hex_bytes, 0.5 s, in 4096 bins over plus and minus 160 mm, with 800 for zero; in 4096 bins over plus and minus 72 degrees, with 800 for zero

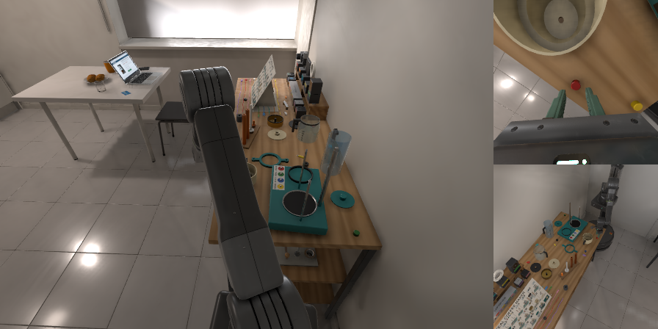R -94 722 679, 0 100 0, 68 0 -73, 36. Base. Camera 780, 0 64 77, 100 0 0

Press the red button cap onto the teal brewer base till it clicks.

7FB7FF8DC800800800ACC800800800
